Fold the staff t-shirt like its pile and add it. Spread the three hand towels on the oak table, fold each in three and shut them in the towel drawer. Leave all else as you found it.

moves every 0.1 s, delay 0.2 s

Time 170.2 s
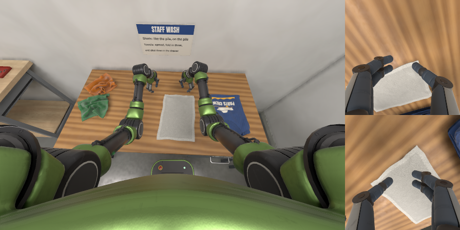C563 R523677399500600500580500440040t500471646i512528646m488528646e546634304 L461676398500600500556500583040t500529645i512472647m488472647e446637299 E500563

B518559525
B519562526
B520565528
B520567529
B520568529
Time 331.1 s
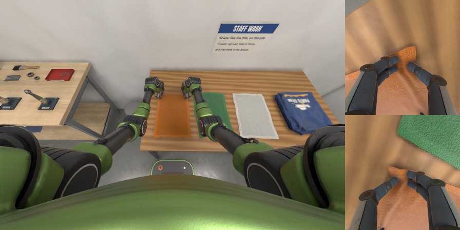C563 R525705402501600498551497414020t500481646i512518647m488518647e546634303 L471705401499600498549502587020t500520646i512483647m488482647e452634302 E500563

R500500499 L499501498t500505500i500496500m500498500
R501500499t500493500i500504500m500505500 Lt500507500i500494500m500496500
Ri500503500m500504500 Lm500496500
Rt500494500i500505500m500506500 Lt500507500i500493500m500493500
Rt500495500m500504500 L499500499m500494500
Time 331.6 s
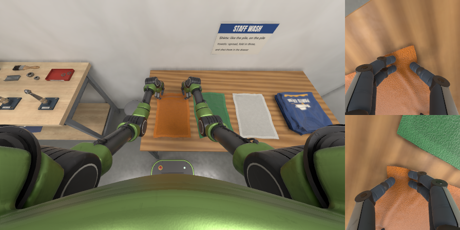C563 R525705402501600498551497414029t500475645i512521646m488520646e546634303 L471705401499600498549502587030t500525646i512477646m488480647e451634302 E500563

Rt500493500i500505500m500506500 Lt500507500i500493500m500492500
R500500499i500504500m500505500 Lm500493500
R501500499t500494500i500507500m500508500 Lt500507500i500494500m500492500
Ri500507500m500508500 Li500499500m500493499
Rm500504500 Lt500503500m500498500
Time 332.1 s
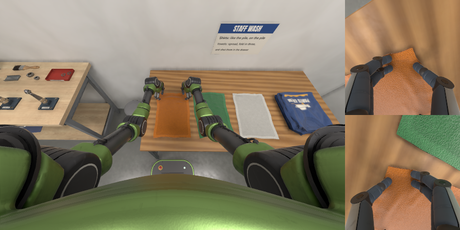C563 R525705402501600498551497414041t500468645i512526646m488526646e546634303 L470705401499600498549502587045t500532645i512469646m488471646e451634302 E500563

Ri500501500m500500501 Lt500493499i500505499m500506499
Rt500506500i500494500m500494500 L500500499t500484497i500511498m500514498
Rt500513497i500488498m500489498 Lt500477493i500516496m500519496
Rt500519496i500485497m500486497 Lt500483495i500513497
Rt500513497i500489498 Lt500493499i500507499m500508499
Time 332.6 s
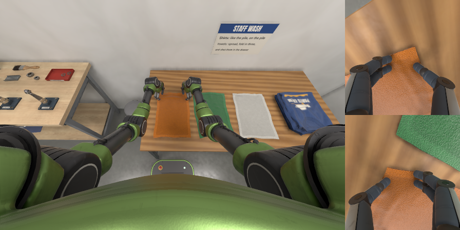C563 R526705402501600498551497414047t500466645i512530646m488530647e546634303 L470705401499600498549503587039t500528644i512472645m488472645e451634302 E500563

Rt500505500i500495500m500495500 Lt500501503i500501502m500501502
Rt500500502m500498501 Lt500504503
Rt500498502i500500501 Lt500504503i500498502m500498502
R500498498t500498501i500500501m500500501
Rt500498501 Lt500502502m500499501
Rt500498501 Lt500502501i500499501
